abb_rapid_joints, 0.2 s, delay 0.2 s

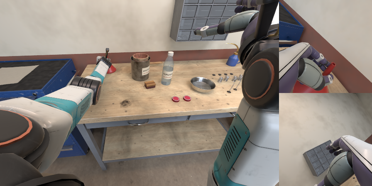R joints 38 -17 -30 132 -11 -71 72, 477 109 425, 53 84 -11, 79 -44 43, 93, tips 15 -10 122, 21 103 119, 4 105 123, -13 105 119, -28 102 98. L joints 52 42 12 30 -31 -24 126, 615 805 98, 87 32 -37, 34 -94 0, 14, tips 15 -33 123, 24 -62 123, 6 -63 124, -9 -32 78, -18 -32 70. Torso joints 433. Camera 109 55 454, 60 49 -63, 64 -77 0
T_ROB_R: MoveAbsJ [37.8,-17.1,-30.3,131.7,-10.7,-71.1,71.8], vmax, fine, tool0;
T_ROB_R: g_MoveTo 93.1;
T_ROB_R: Set_thumb [14.8,-9.7,122.0];
T_ROB_R: Set_index [21.3,103.4,119.1];
T_ROB_R: Set_middle [3.9,105.1,122.9];
T_ROB_R: Set_ring [-12.5,105.4,119.5];
T_ROB_R: Set_little [-28.4,101.5,98.4];
T_ROB_L: MoveAbsJ [51.7,41.6,12.3,29.7,-31.3,-24.0,125.9], vmax, fine, tool0;
T_ROB_L: g_MoveTo 14.3;
T_ROB_L: Set_thumb [14.8,-32.8,122.6];
T_ROB_L: Set_index [24.0,-61.8,122.7];
T_ROB_L: Set_middle [6.4,-62.5,123.6];
T_ROB_L: Set_ring [-9.1,-31.8,78.2];
T_ROB_L: Set_little [-18.5,-32.3,69.7];
Set_torso [433.5];

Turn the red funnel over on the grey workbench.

T_ROB_L: g_MoveTo 0.0;
T_ROB_L: Set_thumb [18.8,-59.9,109.7];
T_ROB_L: Set_index [21.6,-48.3,118.9];
T_ROB_L: Set_middle [5.5,-47.7,116.9];
T_ROB_L: Set_ring [-8.1,-30.8,74.2];
T_ROB_L: Set_little [-17.0,-31.3,66.7];
